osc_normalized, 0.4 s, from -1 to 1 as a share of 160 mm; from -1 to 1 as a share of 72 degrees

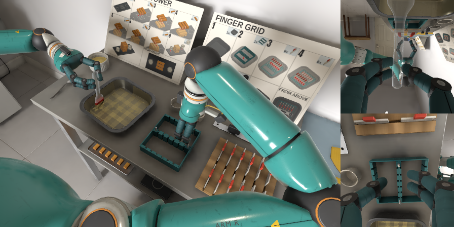R 400 -304 113, 0 1 -100, -97 24 0, 33, tips 0 -26 146, 12 24 147, -12 24 147. L 453 12 168, -32 -93 -21, 94 -33 3, 12, tips 0 16 145, 12 -13 145, -12 -13 146. Camera 68 -328 594, 61 15 -78, 29 -96 4

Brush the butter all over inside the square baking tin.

[0.000, 0.000, 0.000, 0.000, 0.000, 0.000, 0.48, 0.000, 0.000, 0.000, 0.000, 0.000, 0.000, 0.000, 0.000, 0.000, 0.460, -0.093, 0.002, 0.012, -0.006, -0.002, 1.00, 0.000, 0.000, 0.000, 0.000, 0.000, 0.000, 0.000, 0.000, 0.000]
